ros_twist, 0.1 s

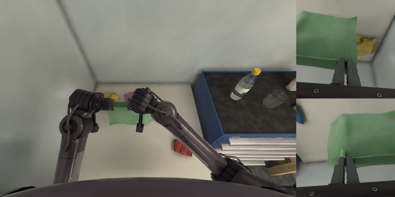R 463 22 1108, 47 1 -88, 0 100 1, 4. L 463 191 1110, 47 -1 -88, 1 100 -1, 4. Base. Head 0 54. Camera 127 1 1643, 58 0 -81, 0 -100 0

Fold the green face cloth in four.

right_twist: {linear: {x: 0.000, y: 0.000, z: 0.000}, angular: {x: 0.00, y: 0.00, z: 0.00}}
right_gripper: {position: 0.000}
left_twist: {linear: {x: 0.000, y: 0.000, z: 0.000}, angular: {x: 0.00, y: 0.00, z: 0.00}}
left_gripper: {position: 0.000}
cmd_vel: {linear: {x: 0.000, y: 0.000}, angular: {z: 0.00}}
head: {pan: 0.00, tilt: 0.00}
